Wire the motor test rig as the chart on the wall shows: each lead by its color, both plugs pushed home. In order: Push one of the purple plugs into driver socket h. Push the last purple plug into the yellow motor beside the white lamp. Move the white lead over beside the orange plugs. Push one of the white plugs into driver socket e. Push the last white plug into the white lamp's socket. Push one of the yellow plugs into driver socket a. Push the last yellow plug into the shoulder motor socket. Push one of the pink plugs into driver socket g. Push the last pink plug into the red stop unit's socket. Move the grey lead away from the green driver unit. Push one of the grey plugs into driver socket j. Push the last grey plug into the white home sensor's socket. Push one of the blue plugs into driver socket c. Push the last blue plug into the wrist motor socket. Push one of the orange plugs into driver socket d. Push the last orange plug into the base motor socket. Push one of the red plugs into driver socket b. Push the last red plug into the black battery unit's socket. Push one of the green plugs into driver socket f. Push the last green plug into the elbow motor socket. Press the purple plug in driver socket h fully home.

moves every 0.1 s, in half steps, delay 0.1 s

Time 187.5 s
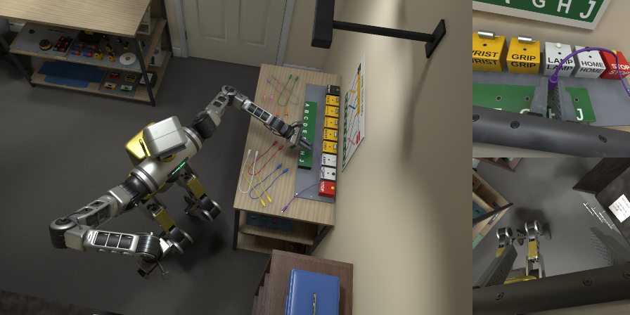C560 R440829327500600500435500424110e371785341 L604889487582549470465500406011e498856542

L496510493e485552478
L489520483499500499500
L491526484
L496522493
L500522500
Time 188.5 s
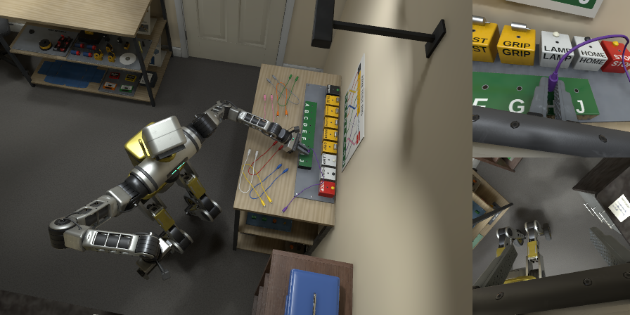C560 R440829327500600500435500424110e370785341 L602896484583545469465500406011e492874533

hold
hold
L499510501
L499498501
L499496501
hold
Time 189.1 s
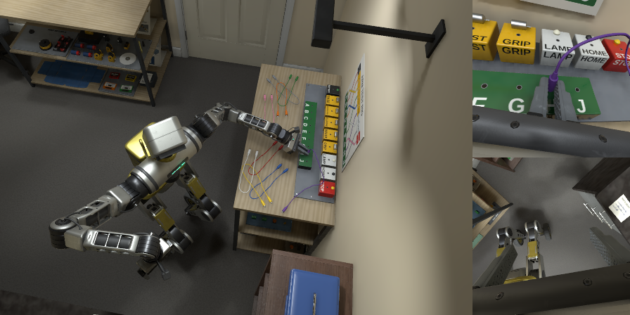C560 R440829327500600500435500424110e370785341 L602897484583547469465500406011e492876532

hold
L499496501500500500515
hold
hold
hold
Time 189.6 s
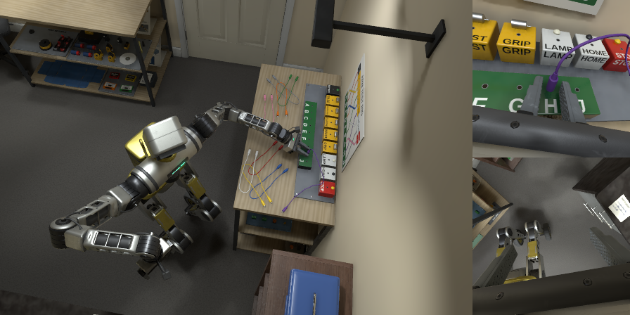C560 R440829327500600500435500424110e371785341 L602897485582548469465500406026e492876533

L484486507e488486517
L454464518e462470535
L430450519503494509500e456458541
L425450510508484523500e482452536
L431458488511474536500e530440529
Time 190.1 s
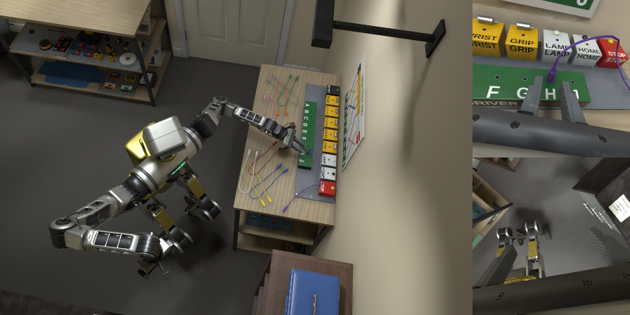C560 R440828328500600500435500424110e371785341 L594890487581550471467499406026e486870538

L441468462510470543500e580422518
L450478446508468544500e616402501
L456486435507468546500e634384482
L462492429505468547500e637374457
L467498427503468547500e625378438
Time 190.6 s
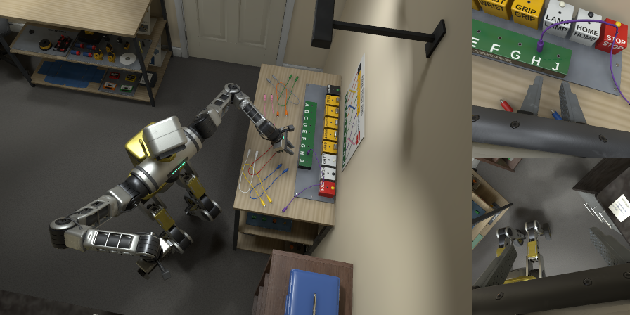C560 R440828328500600500435500424110e371785341 L578882477562578494492499400026e506848541

L472500425500470547500e603392423
L476504424497470547500e585414415
L479506421493470545500e567436416
L479510416488470546500e555456416
L482510416487470545500
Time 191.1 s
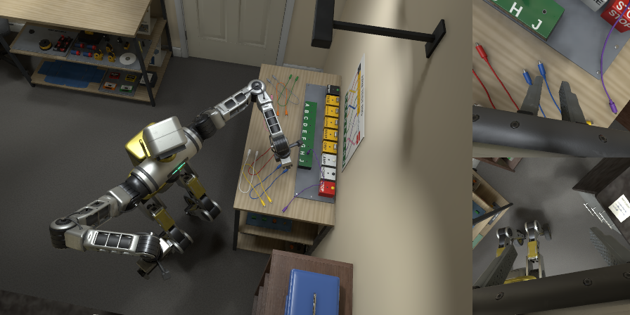C560 R440829327500600500435500424110e371785341 L572883459528596506518500402026e533822521

L485510419486470543500
L487510419482470542500
L490510419479470542500
L496512419477470540500
L500514421475470537500
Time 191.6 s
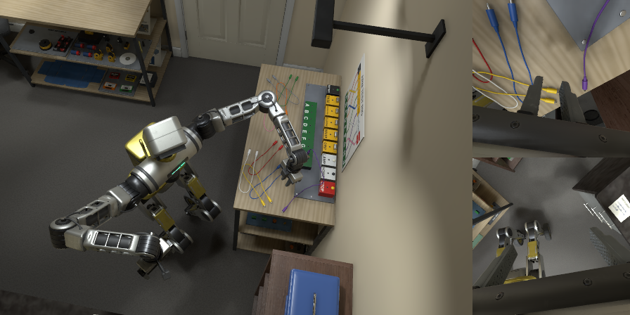C560 R440829327500600500435500424110e370785341 L568886435484598492548500412026e543818502

L503518424473470536500
L505524427472468534500
L508538438472472532500
L506554456475476526500
L505550476482482516500
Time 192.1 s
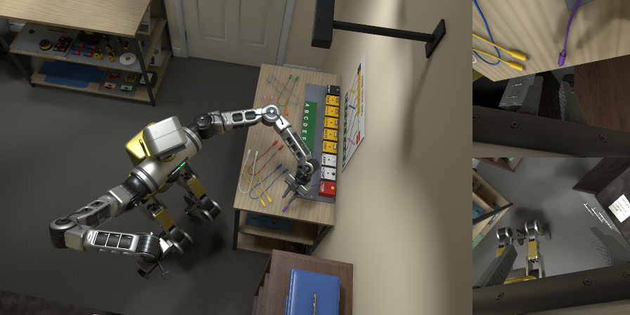C560 R440829327500600500435500424110e370785341 L569892415460583462570501428026e547827490

L503526492
L501506499497498500500
hold
hold
L495516494494500505500
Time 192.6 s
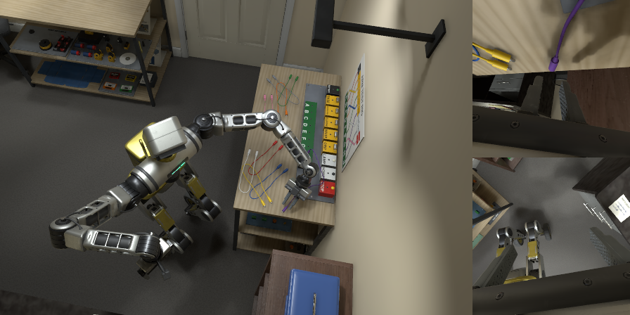C560 R440829327500600500435500424110e370785341 L569899412458577452575500434026e547833489

L489530488491500508500
L489536491494500505500
L496530496
L500528500
L500526500
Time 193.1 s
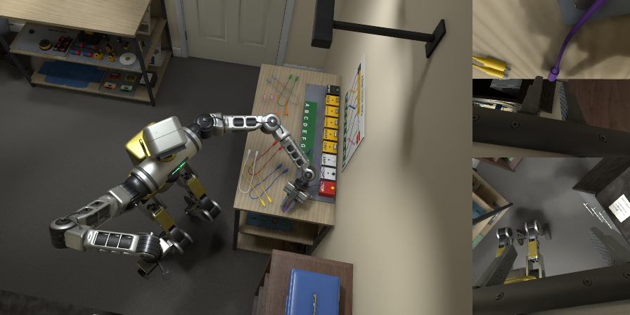C560 R440829327500600500435500424110e371785341 L568905410455573449575500434026e547837487

L500516500
L500508500500500500500
hold
hold
L500508500500500500474
